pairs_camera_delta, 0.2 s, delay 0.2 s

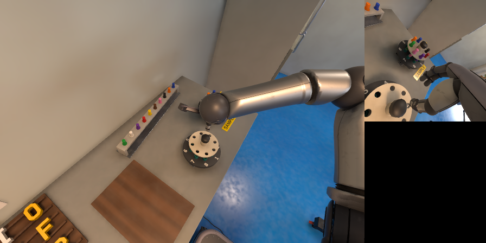R 103 9 580, -8 61 79, 54 -64 55, 37, tips 12 14 104, 20 64 105, 5 64 105, -8 34 55. Base. Camera 630, 8 -61 -79

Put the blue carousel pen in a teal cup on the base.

position x=+1 y=-2 z=+3 rotation rx=-0.2 ry=-0.1 rz=+0.1 grip=+1 thumb thumb_x=+0 thumb_y=+0 thumb_z=+0 index index_x=+0 index_y=+0 index_z=+0 middle middle_x=+0 middle_y=+0 middle_z=+0 ring ring_x=+0 ring_y=+0 ring_z=-1 | base forward=+18 left=-98 turn_left=+0.2
